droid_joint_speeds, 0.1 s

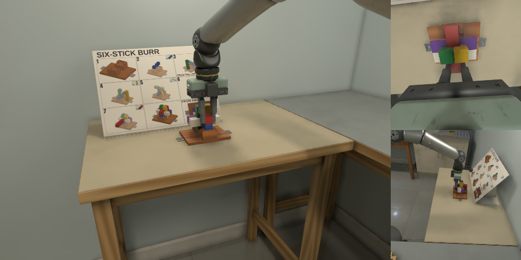R joints 5 58 0 59 -1 63 15, 717 -56 74, 0 0 -100, -33 -94 0, 22. Torso joints 507. Camera 130 430 335, 75 -56 -37, -61 -79 -3

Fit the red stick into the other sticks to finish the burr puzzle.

[0.03, 0.00, 0.03, 0.02, 0.02, -0.03, -0.03, 0.88, 0.000]
